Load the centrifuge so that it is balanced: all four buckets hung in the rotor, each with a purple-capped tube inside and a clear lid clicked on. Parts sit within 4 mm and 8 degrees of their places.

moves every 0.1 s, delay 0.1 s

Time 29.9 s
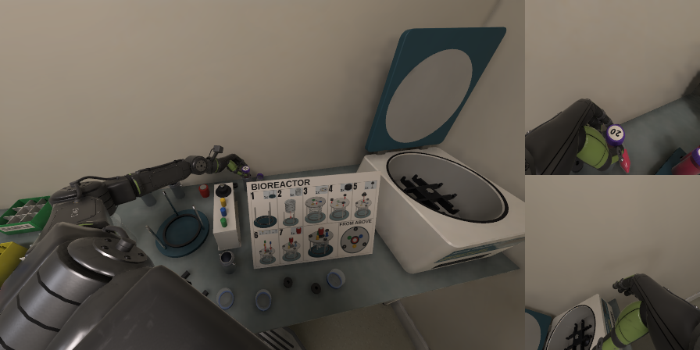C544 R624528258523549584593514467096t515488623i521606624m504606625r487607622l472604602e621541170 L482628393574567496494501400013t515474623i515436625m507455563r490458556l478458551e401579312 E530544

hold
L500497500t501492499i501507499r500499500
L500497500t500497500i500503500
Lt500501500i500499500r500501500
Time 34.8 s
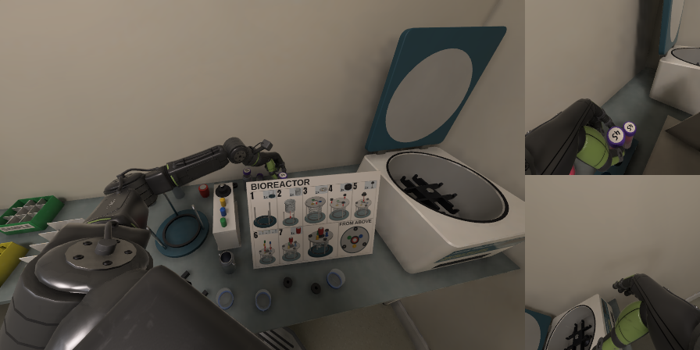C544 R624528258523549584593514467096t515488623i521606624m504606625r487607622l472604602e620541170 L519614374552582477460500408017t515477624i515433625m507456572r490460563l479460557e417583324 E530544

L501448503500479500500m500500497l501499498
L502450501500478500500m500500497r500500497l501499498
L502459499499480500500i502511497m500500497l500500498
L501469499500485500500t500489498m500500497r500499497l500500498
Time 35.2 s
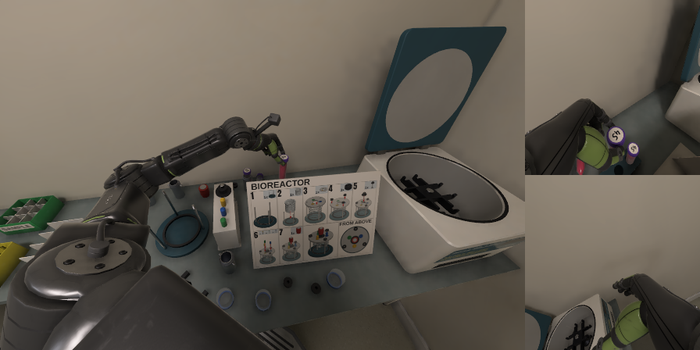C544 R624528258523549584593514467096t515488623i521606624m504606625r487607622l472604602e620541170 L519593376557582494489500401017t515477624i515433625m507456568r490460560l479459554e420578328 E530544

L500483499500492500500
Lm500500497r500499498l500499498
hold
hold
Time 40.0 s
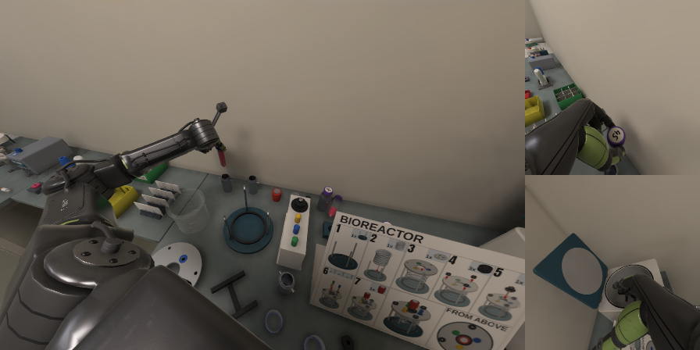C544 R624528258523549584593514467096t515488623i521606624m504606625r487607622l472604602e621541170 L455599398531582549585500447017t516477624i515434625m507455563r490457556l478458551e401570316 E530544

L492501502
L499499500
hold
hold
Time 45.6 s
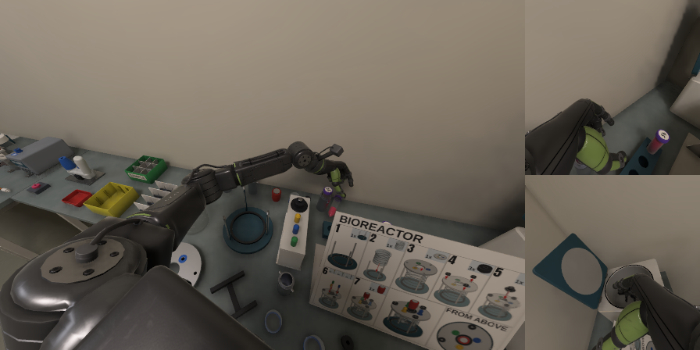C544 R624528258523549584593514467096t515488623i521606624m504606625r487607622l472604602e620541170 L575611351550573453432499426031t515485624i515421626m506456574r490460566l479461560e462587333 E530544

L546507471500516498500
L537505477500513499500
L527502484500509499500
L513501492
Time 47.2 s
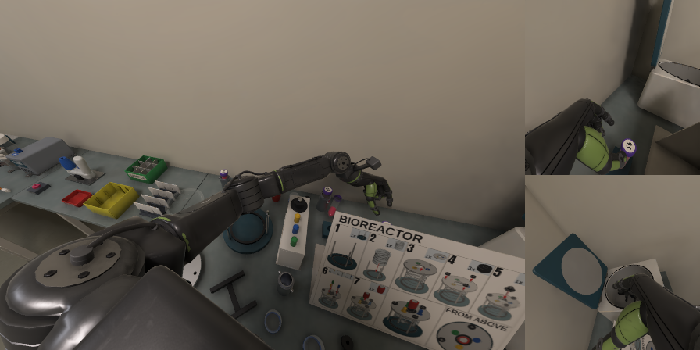C544 R624528258523549584593515467096t515488623i521606624m504606625r487607622l472604602e620540170 L598615337537571440415500448031t515485624i515421626m506456574r490460566l479461560e489586326 E530544

L503520485e501508495
L505525483
L507523484
L506517488
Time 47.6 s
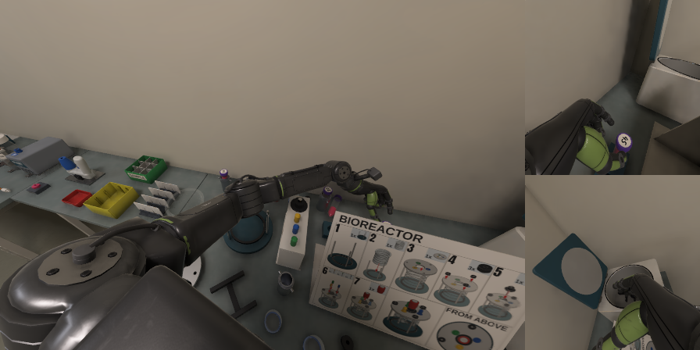C544 R624528258523549584593515467096t515488623i521606624m504606625r487607622l472604602e619540170 L600622332537571440415500448031t515485624i515421626m506456574r490460566l479461560e489589324 E530544

L504511491
L501505495
hold
hold
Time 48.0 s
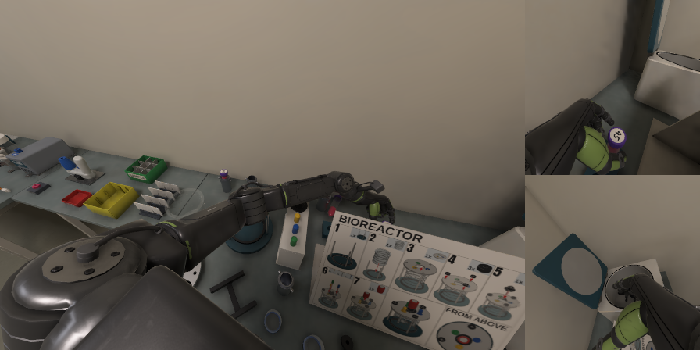C543 R624528258523549584593515467096t515488623i521606624m504606625r487607622l472604602e619540170 L602628328537571440415500448031t515485624i515421626m506456574r490460566l479461560e491591321 E530544

hold
L499499500t500495500i500505500
hold
L499499499t500495500i500505500
Lt500496500i500505500
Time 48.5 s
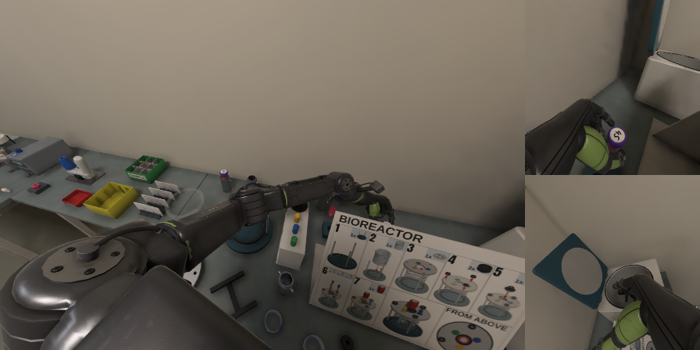C544 R624528258523549584593515467096t515488623i521606624m504606625r487607622l472604602e619540170 L602629329537571440415500448026t515482624i515425626m506456574r490460566l479461560e491592321 E530544

Lt500497500i500505500
Lt500497500i500506500
L498499500500499500500t500496500i500506500
L498496500t500496500i500506500
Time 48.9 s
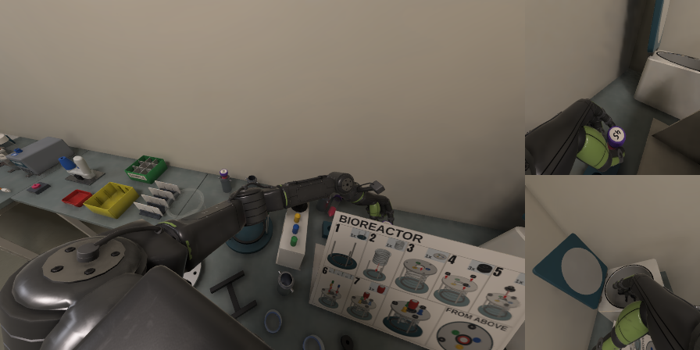C544 R624528258523549584593515467096t515488623i521606624m504606625r487607622l472604602e619540170 L602629328537571440415500448020t515478624i515431626m507456574r490460566l479461560e491592321 E530544

L498483500500500500500t500498500i500503499
L497469500t501494499i501507498m500500498r500500498l500500499
L491464505500498500500t501489497i501511496m500500497r500500497l500500497
L481467511500496500500t501488497i501512497m500500497l501500497
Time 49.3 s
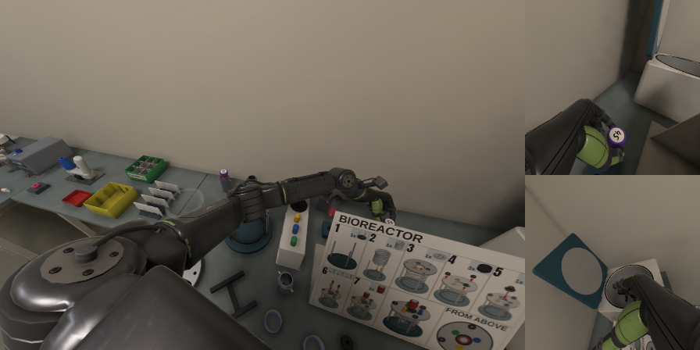C544 R624528258522549584593515467096t515488623i521606624m504606625r487607622l472604602e619540170 L602622329537571440415500447018t515478625i515433626m507456574r490460566l479461559e490590323 E530544

L468468519500493500500t501487497i501512497m500500497r500500497
L457468525500489499500i502512497m500500497r500500497l501499497e455491521
L451470529499487499500m500500497e450491519
L449473529499487500500m500500497r500500497l500500498e451491514
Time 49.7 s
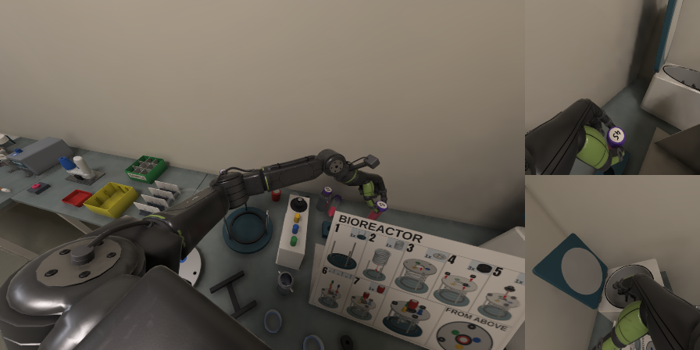C544 R624528258522549584593515467096t515488623i521606624m504606625r487607622l472604602e619540170 L590609337544571445422500438017t515477624i515434625m507456570r490460562l479461556e475586331 E530544

L448476530499486500500m500500497r500499497l500500498
L448477530500485500500
L447482530500484500500m500500497r500499497l500499498
L447484530499483500500
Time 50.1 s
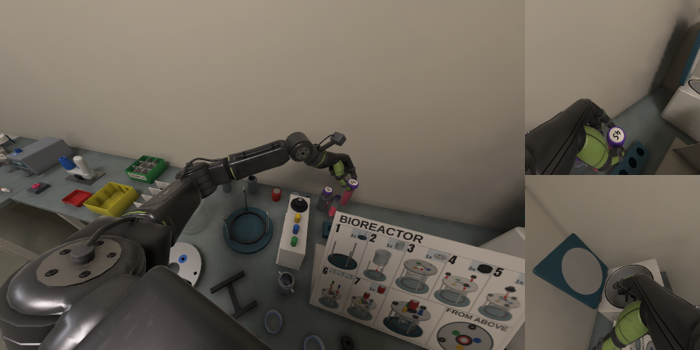C544 R624528258523549584593514467096t515488623i521606624m504606625r487607622l472604602e620541170 L571599349554571454435500424017t515477624i515434625m507456566r490459559l479460553e454582336 E530544

L446489530499482500500
L445492529500481500500m500499498r500499499l500499499e455491492
L445497528500480500500e456491489
L444500526500479500500
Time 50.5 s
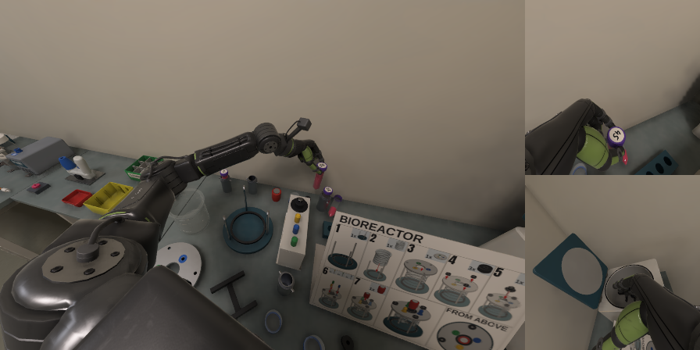C544 R624528258522549584593515467096t515488623i521606624m504606625r487607622l472604602e620541170 L546593364565571472461500408017t515477624i515434625m507456564r490459557l478459552e433580333 E530544

L444503523499479500500r499499499
L443504522499479500500
L442506521500480500500
L442507519500480500500
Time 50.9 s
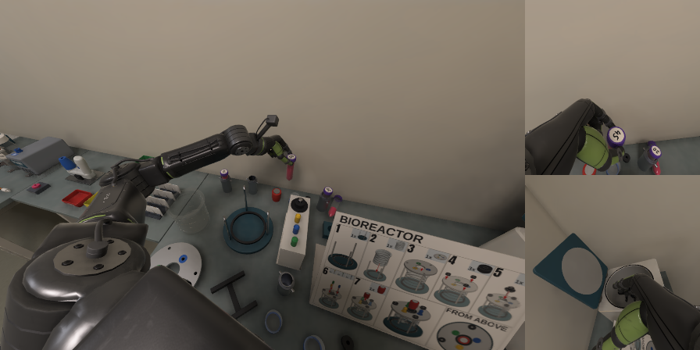C544 R624528258522549584593514467096t515488623i521606624m504606625r487607622l472604602e620541170 L522594375571570494492500400017t515477624i515434625m507455562r490458556l478459551e416577326 E530544

L443507519500480500500
L443506519500481500500e471479481
L444506521500481500500e476478483
L447505522499481500500e482481486
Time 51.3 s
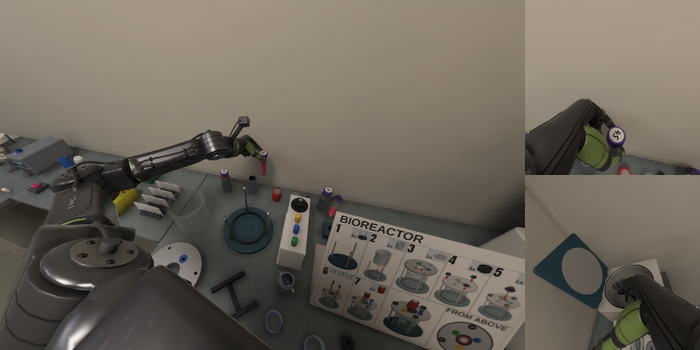C544 R624528258523549584593514467096t515488623i521606624m504606625r487607622l472604602e620541170 L500597384570570513518500402017t515477624i515434625m507455562r490457556l478459551e401570317 E530544

L456504520499484501500
L468502515500488501500
L483501508
L494500503500498500500
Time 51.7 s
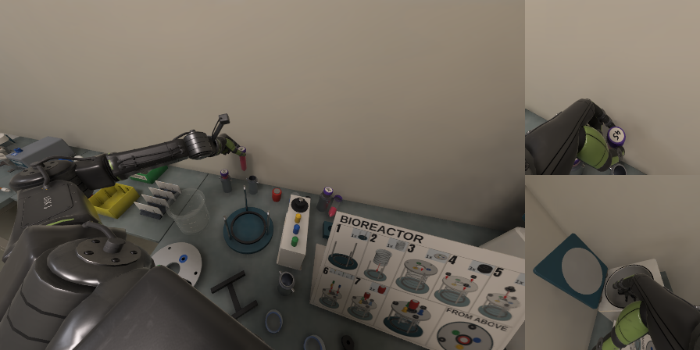C544 R624528258523549584593514467096t515488623i521606624m504606625r487607622l472604602e621541170 L478600394564571530543500410017t515477624i515434625m507455562r490457556l478459551e396563312 E530544

hold
hold
hold
hold
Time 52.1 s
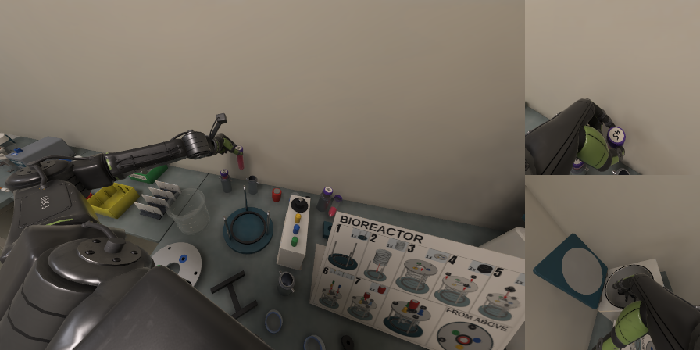C544 R624528258523549584593514467096t515488623i521606624m504606625r487607622l472604602e620541170 L476600395563571531545500411017t515477624i515434625m507455562r490457556l478459551e395563312 E530544

L501498498
L502499498
hold
L500499499
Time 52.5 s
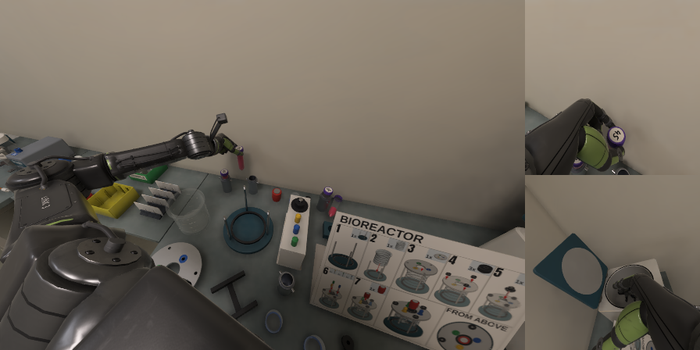C544 R624528258523549584593514467096t515488623i521606624m504606625r487607622l472604602e621541170 L477600394563571531545500411017t515477624i515434625m507455562r490457556l478459551e395563312 E530544

hold
hold
L512500494500500501500
L524503489
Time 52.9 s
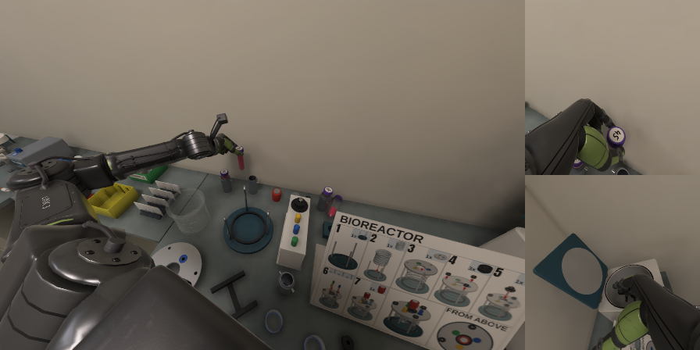C544 R624528258523549584593514467096t515488623i521606624m504606625r487607622l472604602e621541170 L477600394563571531545500411017t515477624i515434625m507455562r490457556l478459551e395563312 E530544

L528508487499500501500
L525514488499500502500
L516522493
L506529497
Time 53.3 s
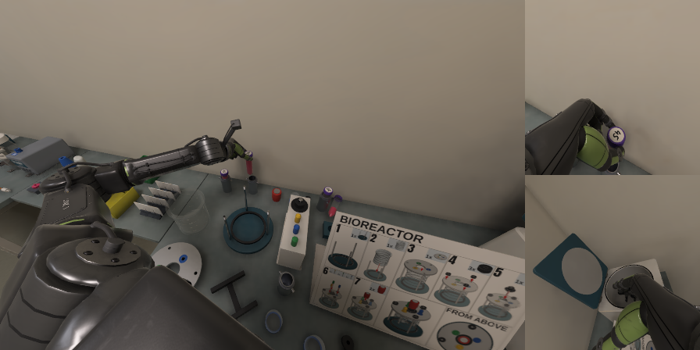C544 R624528258523549584593514467096t515488623i521606624m504606625r487607622l472604602e620541170 L487604390562572531545500411017t515477624i515434625m507455562r490457556l478459551e401571316 E530544

L500532499
L499532499
L499531499e504510499
L500529499
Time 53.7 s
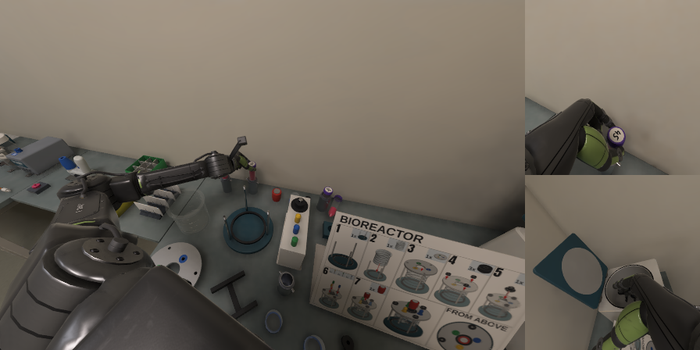C544 R624528258523549584593514467096t515488623i521606624m504606625r487607622l472604602e620541170 L489617389561573531545500411017t515477624i515434625m507455562r490457556l478459551e403578315 E530544

L500522500
L500516499
L499509499
hold
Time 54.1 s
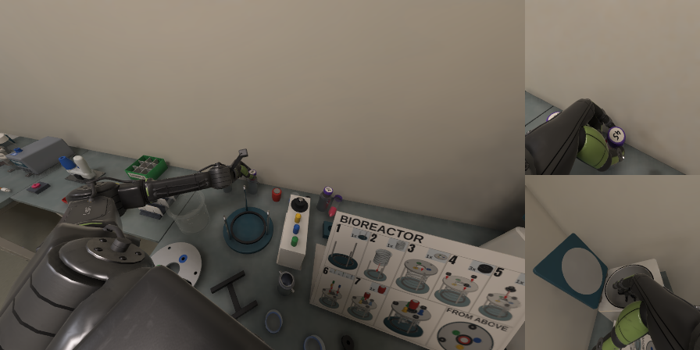C544 R624528258523549584593514467096t515488623i521606624m504606625r487607622l472604602e620540170 L489627389562573531545500410017t515477624i515434625m507455562r490457556l478459551e405581315 E530544

hold
hold
L500499500t501490498i501509498
L500498500t500497499i500503499
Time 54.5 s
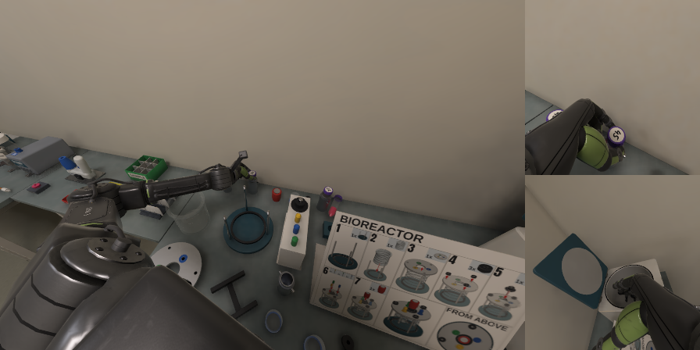C543 R624528258523549584593514467096t515488623i521606624m504606625r487607622l472604602e620540170 L488628389561573531545500411018t515477624i515434625m507455562r490457556l478459551e405582315 E530544

Lt500501500i500499500
Lt500503500i500497500
Lt500505500i500495500
Lt500510500i500488500m500501505r500500503l500500503
Lt500506500i500491500m500502507r500501504l500501503
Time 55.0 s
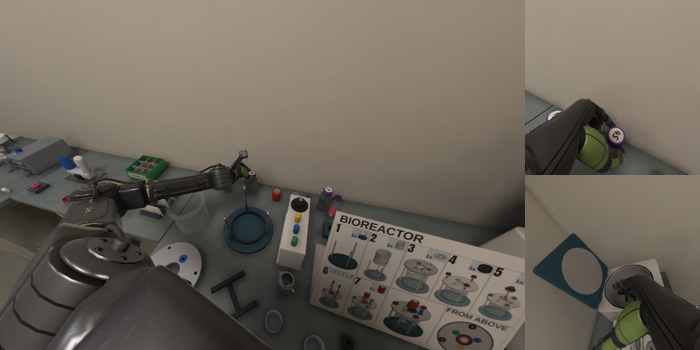C544 R624528258523549584593514467096t515488623i521606624m504606625r487607622l472604602e620540170 L488628389561573531545500411022t515480624i515430625m507455562r490457556l478459551e405582315 E530544

Lt500503500m500502508r500502507l501502506
Lt500499500m499500506r500500504l501501504
Lm499499505r500499504l500500503
Lr500500502l500500502
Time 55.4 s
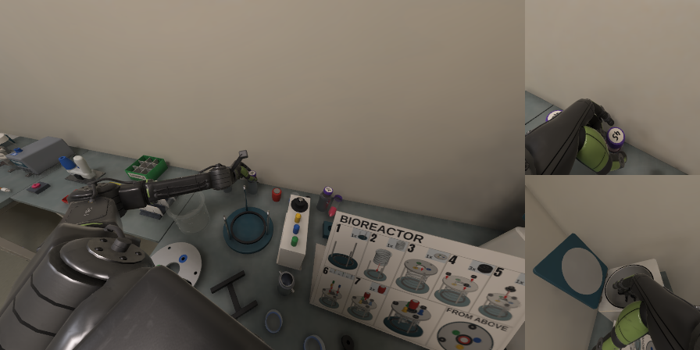C544 R624528258523549584593514467096t515488623i521606624m504606625r487607622l472604602e620540170 L488628389561573531545500411031t515486624i515421625m506457572r490459562l478460557e405582315 E530544

L499499499r500500502
hold
Lr500501501l501500501
Lr500501501
hold
L498492499r500501501l500501501
L497480498
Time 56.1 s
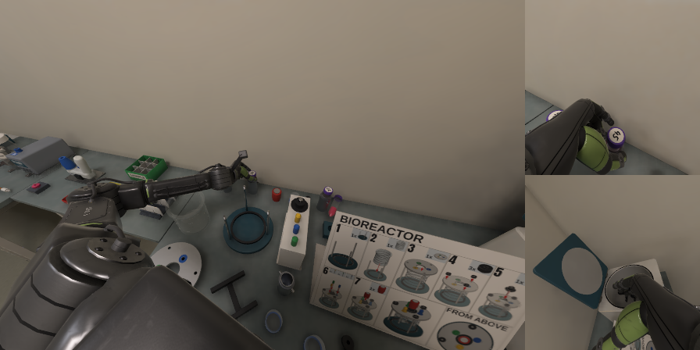C544 R624528258523549584593514467096t515488623i521606624m504606625r487607622l472604602e620540170 L488628389561573531545500411031t515485624i515421625m506456574r490459565l479460559e405581315 E530544

L494472496
L490474494
L490482495
L494492497
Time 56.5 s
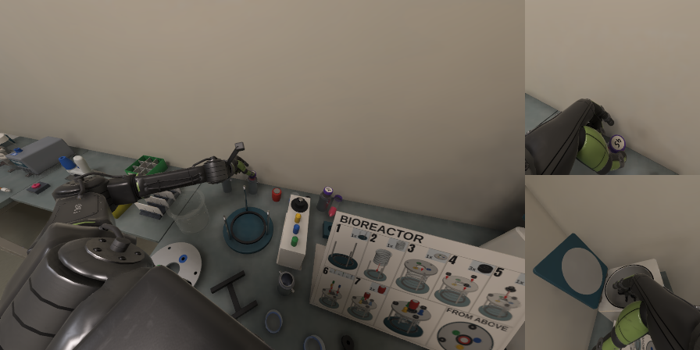C544 R624528258523549584593514467096t515488623i521606624m504606625r487607622l472604602e620540170 L486618388561573531545500411031t515485624i515421625m506456574r490460566l478461560e401575314 E530544

hold
hold
hold
hold
hold
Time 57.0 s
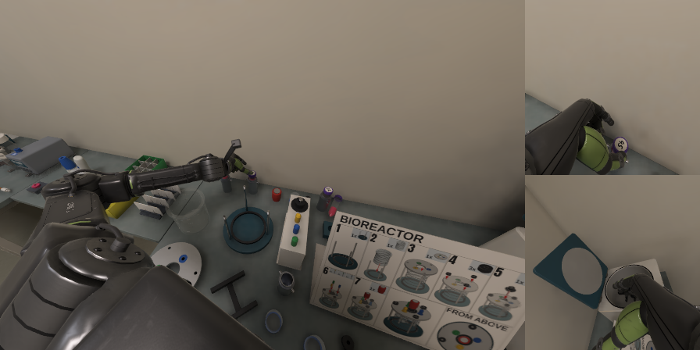C544 R624528258523549584593514467096t515488623i521606624m504606625r487607622l472604602e620540170 L484617387561573531545500411031t515485624i515421625m506456574r490460566l478461560e400573313 E530544

Lt500503501i501496501m500501504
Lt500511501i503487501m499496522
Lt500520500i505482500m499473543
Lt501523498i504479498m500448544
Li505486498m501445527
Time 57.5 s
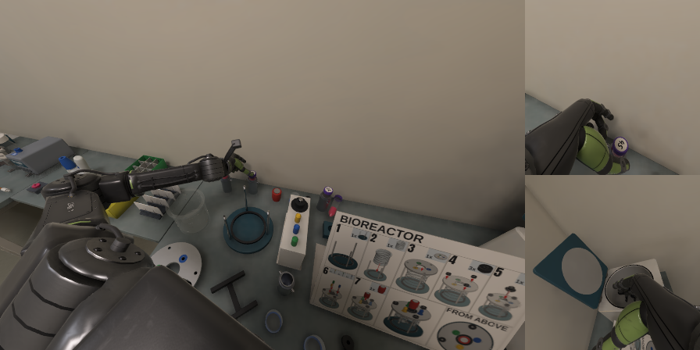C544 R624528258523549584593514467096t515488623i521606624m504606625r487607622l472604602e620540170 L484617387561573531545500411060t515500625i519406626m505444609r490460566l478461560e400573313 E530544

Li504492498m501465507
Lm501483500
Lt500501500i501499500
hold
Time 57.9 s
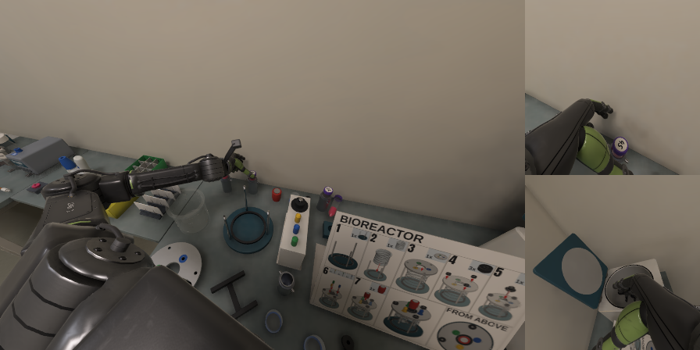C544 R624528258523549584593514467096t515488623i521606624m504606625r487607622l472604602e620540170 L484617387561573531545500411096t515512623i523394624m506396625r490460566l478461560e400573314 E530544

hold
L502499498500501501500t500498501i500503501m500502500
L511496493498505504500t500484501i500512501m500513500
L522494488497511507500t500489501
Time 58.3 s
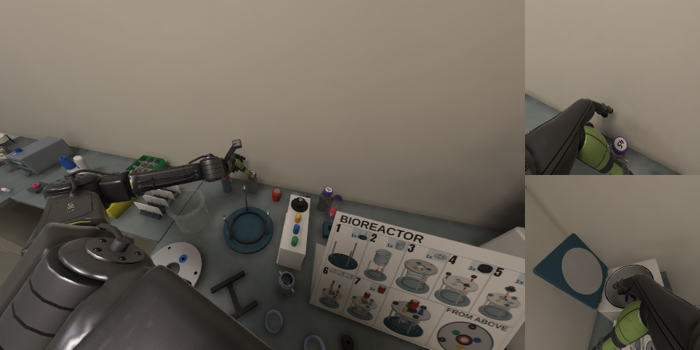C544 R624528258523549584593514467096t515488623i521606624m504606625r487607622l472604602e620540170 L485617387561574530543500410096t515511623i523396625m506395625r490460566l478461560e400574314 E530544

L533495487497518509500t500488501i500512500m500512500
L539499488497522511500t500494500i500511500m500512500e521506517
L540507491498524512500i500505500m500505500
L539516492499524513500t500498498i500504500m500505500
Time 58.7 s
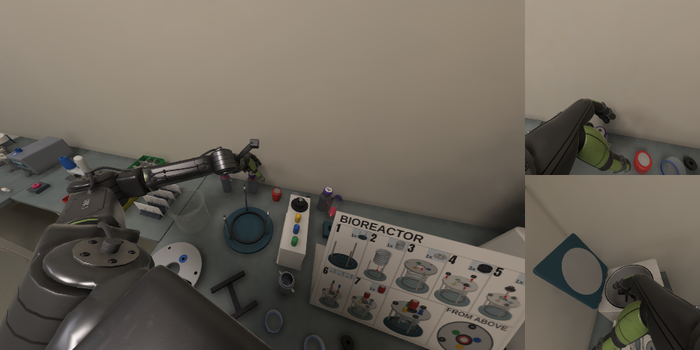C543 R624528258523549584593514467096t515488623i521606624m504606625r487607622l472604602e620540170 L497616382556582513522500402071t515496626i523411626m506411625r490460566l478461560e406576319 E530544

L538524491500523513500t500502500
L537527491501523513500t500496501i500505500m500506500r500500499l501499499
L536526494503523513500t500495500i500502500m500501500r500499500l501500500
L535523497504522512500t500497500
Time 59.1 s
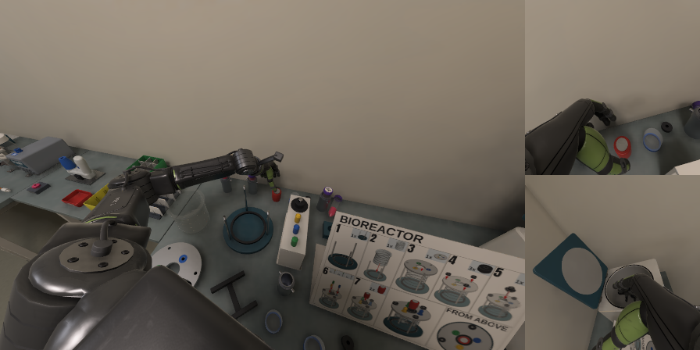C544 R624528258523549584593514467096t515488623i521606624m504606625r487607622l472604602e620541170 L515628377538592493482499402063t515495625i523416626m506417625r490460566l479461560e420582326 E530544

L530516504503517509500t500499499
L523509509503511506500i500501500m500501500
L511503508502505503500t500495500i500503500m500504500r500500498l500499498
Lt500498500i500501500m500501500r500501500l500500499
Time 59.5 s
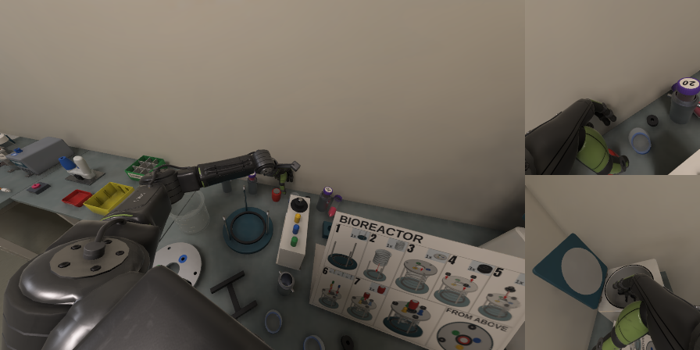C544 R624528258523549584593514467096t515488623i521606624m504606625r487607622l472604602e620541170 L527635379524597489461500408060t515492624i523417626m506417625r490459566l479461560e434585331 E530544

L498499500i500499500m500498500
Lm500496500r500500501l500500501
hold
Lm500497500
L502505497
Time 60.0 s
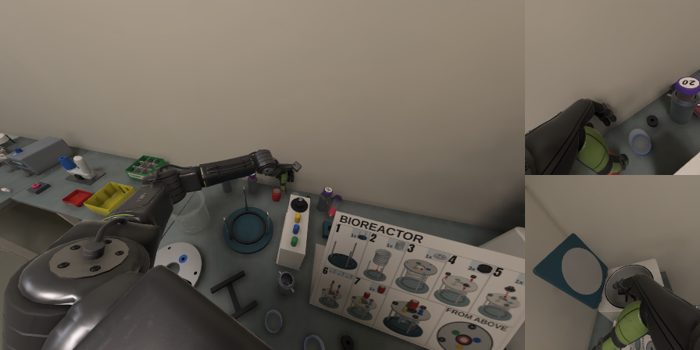C544 R624528258523549584593514467096t515488623i521606624m504606625r487607622l472604602e620541170 L527635379523597490461500408058t515490624i523417626m506417625r490460566l479461560e435585331 E530544

L507515492
L512522489e510509498
L515524490m500501500
L513520492t500497500i500501500
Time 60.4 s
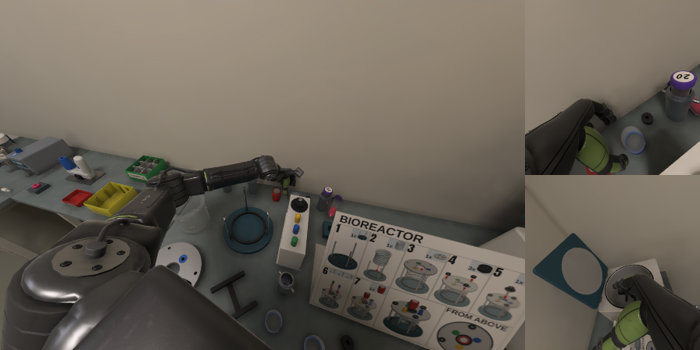C544 R624528258523549584593514467096t515488623i521606624m504606625r487607622l472604602e620541170 L530641377524597490461500408059t515490624i523417626m506415625r490460566l479461560e438588331 E530544

L510515493t500493500i500503500m500503500r500500498l500500499
L506508496t500498500i500501500m500501500r500500499l501500500
Lt500494500i500503500m500504500r500500499l500500499
Lt500501500i500501500m500503500r500500501l500500501
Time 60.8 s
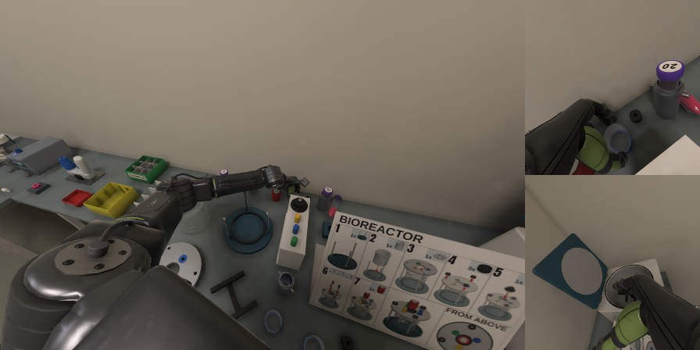C544 R624528258523549584593515467096t515488623i521606624m504606625r487607622l472604602e620541170 L535647374524597490461500408053t515486624i523418626m506417625r490460565l478461559e442592330 E530544

hold
hold
L499499500500501499500t500496500i500505500m500505500
L498500500
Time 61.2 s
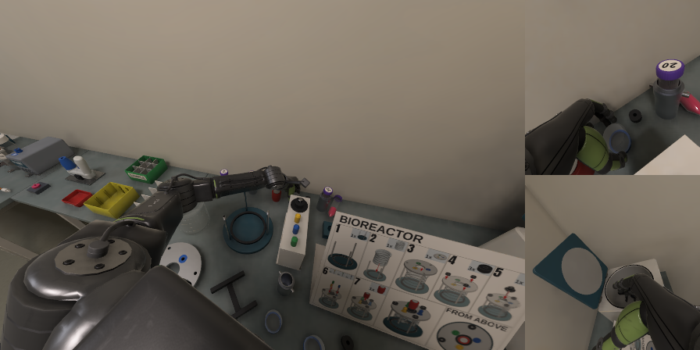C544 R624528258523549584593514467096t515488623i521606624m504606625r487607622l472604602e620541170 L535648374524597490461500408051t515486624i523420626m506420625r490460566l478461560e442592330 E530544

Li500505500m500505500
Lt500496500i500505500m500505500
Lt500496500i500505500m500505500
Lt500501500i500501500m500505500
